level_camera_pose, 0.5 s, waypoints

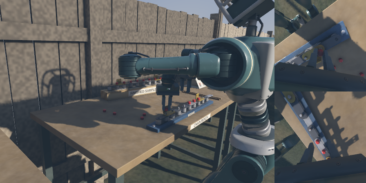R 294 275 1144, 1 100 0, -54 1 84, 40. L 159 329 955, 0 100 0, -100 1 -4, 18. Base. Camera 417, 1 25 97, 100 -3 0
R574569536501600500446501584040 L540582489500600500400501496018 B500500500

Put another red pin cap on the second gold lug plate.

L540587489500600501400500496000
